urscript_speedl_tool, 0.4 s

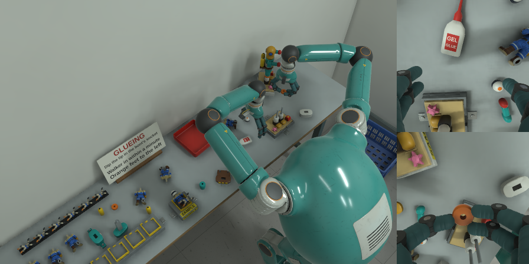R 342 1360 1246, 1 100 1, 91 -1 -41, 17, tips 0 -19 130, 12 18 131, -12 12 130. L 195 1408 1100, 1 100 1, -57 0 82, 109, tips 0 64 145, 12 -62 147, -12 -62 147. Base. Camera 1475, -3 80 60, 100 3 0

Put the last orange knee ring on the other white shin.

speedl(in_tool([-0.122, 0.032, -0.038, 0.01, 0.02, 0.46]), a=5) # right
rq_move(251) # right
set_thumb([0.000, 0.003, -0.003]) # right
set_index([0.000, -0.003, -0.003]) # right
set_middle([0.000, -0.003, 0.000]) # right
speedl(in_tool([0.267, 0.061, -0.007, 0.01, -0.01, 0.26]), a=5) # left
rq_move(81) # left
set_thumb([0.000, -0.018, 0.001]) # left
set_index([0.000, 0.032, 0.000]) # left
set_middle([0.000, 0.035, -0.001]) # left
set_base([0.000, 0.000, 0.000])
